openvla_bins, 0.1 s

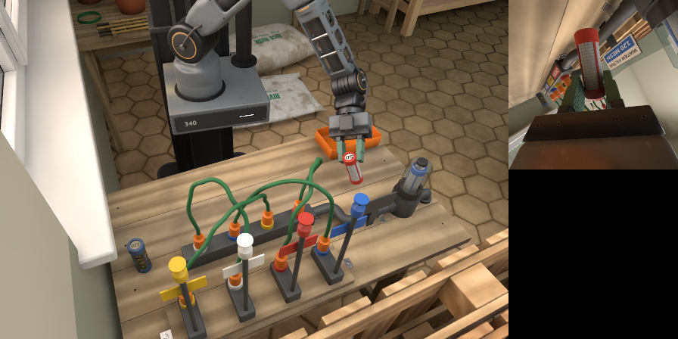R 237 -30 905, -2 99 -16, 89 -5 -45, 32. Base. Camera 752, 1 -68 -73

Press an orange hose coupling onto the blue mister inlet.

128 131 130 123 97 130 80 128 128 128
